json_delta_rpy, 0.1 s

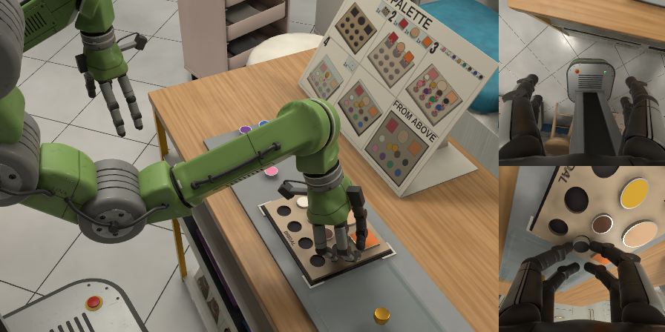R 502 -409 42, 18 -30 -94, 86 52 0, 22, tips 18 -19 146, 18 18 146, -18 10 145, -18 -11 144. L 305 89 110, 0 0 -100, 0 -100 0, 126, tips 18 74 147, 18 -74 147, -18 -74 147, -18 74 147. Base. Camera 44 -822 803, 39 61 -69, 84 -55 -2

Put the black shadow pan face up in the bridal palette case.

{"right": {"grip": 0.06, "thumb": {"thumb_x": 0.0, "thumb_y": -1.4, "thumb_z": 0.4}, "index": {"index_x": 0.0, "index_y": 2.6, "index_z": 1.5}}}
